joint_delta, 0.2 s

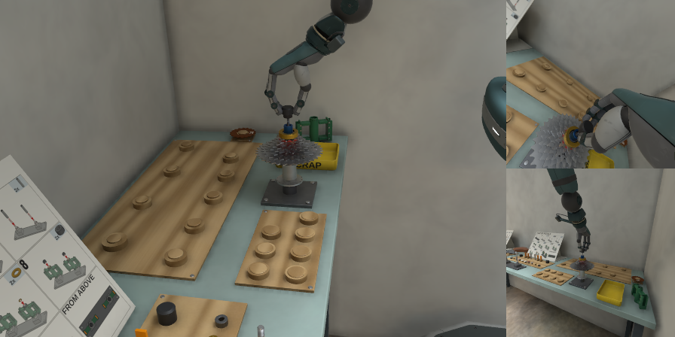R joints 2 13 132 -3 6, 528 -1 196, 3 6 -100, 99 -12 2, 18, tips 15 29 124, 24 62 125, 6 62 125. Torso joints 630. Base. Camera 367 951 533, 22 -87 -44, -97 -22 -5

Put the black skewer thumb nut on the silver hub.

R502502500499499485t500508498i499498499m500495498 B500500500
